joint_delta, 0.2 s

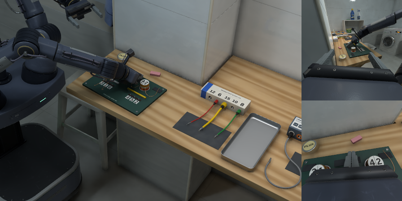R joints -46 70 -8 58 50 39 99, 487 354 875, 2 79 -62, 100 -3 0, 0. L joints 22 -38 -77 131 42 84 40, 150 384 995, 97 -23 -7, -23 -97 -12, 110. Torso joints 399. Camera 1504 -781 2099, -48 57 -67, 75 66 3

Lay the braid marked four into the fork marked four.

R499503499496499502503503
